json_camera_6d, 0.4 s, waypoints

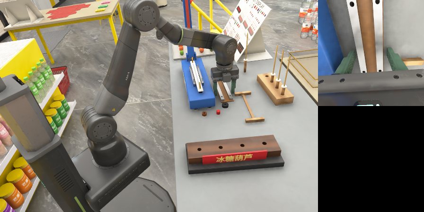R 298 -66 1096, 15 79 60, 99 -13 -7, 67. Base. Camera 664, -15 -79 -60
{"arm": {"position": [0.298, -0.066, 1.096], "rotation": [-0.020, -0.603, 0.797, 0.989, -0.129, -0.072], "gripper": 0.067}, "base": [0.000, 0.000, 0.000]}

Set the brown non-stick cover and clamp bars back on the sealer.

{"arm": {"position": [0.298, -0.066, 1.097], "rotation": [-0.021, -0.608, 0.794, 0.988, -0.133, -0.076], "gripper": 0.027}, "base": [0.000, 0.000, 0.000]}
